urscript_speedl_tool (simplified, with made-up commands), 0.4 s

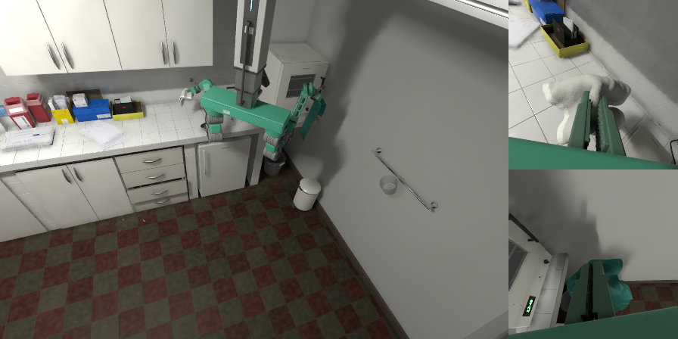R 669 997 1794, 71 54 44, 53 0 -85, 3. L -455 1189 2032, -76 54 35, 42 0 91, 9. Base. Camera 1512, 9 72 69, 99 -12 0

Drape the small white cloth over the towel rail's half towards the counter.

right: speedl(in_tool([0.000, 0.000, 0.000, 0.00, 0.00, 0.00]), a=5)
right: rq_move(255)
left: speedl(in_tool([0.000, 0.000, 0.000, 0.00, 0.00, 0.00]), a=5)
left: rq_move(244)
set_base([-0.098, -0.158, -0.076])
